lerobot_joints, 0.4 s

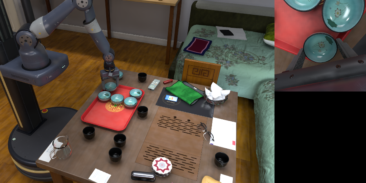R joints -28 64 93 0 24 70, 432 195 44, -1 -1 -100, -67 -75 1, 81. Torso joints 460. Base. Camera 1055 -883 930, -30 74 -60, 92 38 1
{"j1.pos": -27.7, "j2.pos": 63.7, "j3.pos": 92.6, "j4.pos": -0.3, "j5.pos": 24.2, "j6.pos": 69.7, "grip.pos": 74, "t1.pos": 459.7, "forward.pos": 0.0, "left.pos": 0.0, "turn_left.pos": 0.0}

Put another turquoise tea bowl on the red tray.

{"j1.pos": -27.6, "j2.pos": 65.3, "j3.pos": 91.8, "j4.pos": -0.4, "j5.pos": 23.5, "j6.pos": 69.7, "grip.pos": 88, "t1.pos": 459.8, "forward.pos": 0.0, "left.pos": -0.2, "turn_left.pos": 0.0}
